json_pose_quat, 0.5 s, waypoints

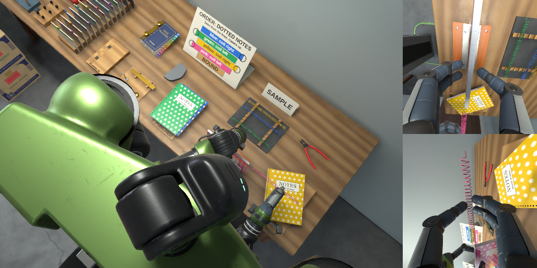R 366 -113 170, 97 0 -24, -24 -3 -97, 7, tips 0 -13 144, 12 12 146, -12 11 146. L 379 112 151, 0 0 -100, 100 -2 0, 26, tips 0 22 145, 12 -21 146, -12 -21 146. Base. Camera 31 -53 1336, 26 23 -94, 65 -76 -1
{"right": {"position": [0.366, -0.113, 0.170], "rotation": [0.428, -0.567, 0.548, -0.442], "gripper": 0.007, "thumb": [0.000, -0.013, 0.144], "index": [0.012, 0.012, 0.146], "middle": [-0.012, 0.011, 0.146]}, "left": {"position": [0.379, 0.112, 0.151], "rotation": [0.001, -0.713, -0.701, 0.001], "gripper": 0.026, "thumb": [0.000, 0.022, 0.145], "index": [0.012, -0.021, 0.146], "middle": [-0.012, -0.021, 0.146]}, "base": [0.000, 0.000, 0.000]}

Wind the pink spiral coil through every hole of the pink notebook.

{"right": {"gripper": 0.000, "thumb": [0.000, -0.005, 0.141], "index": [0.012, 0.003, 0.143], "middle": [-0.012, 0.003, 0.143]}, "left": {"position": [0.376, 0.047, 0.162], "rotation": [-0.009, -0.712, -0.702, 0.006], "gripper": 0.027, "thumb": [0.000, 0.023, 0.145], "index": [0.012, -0.022, 0.146]}}
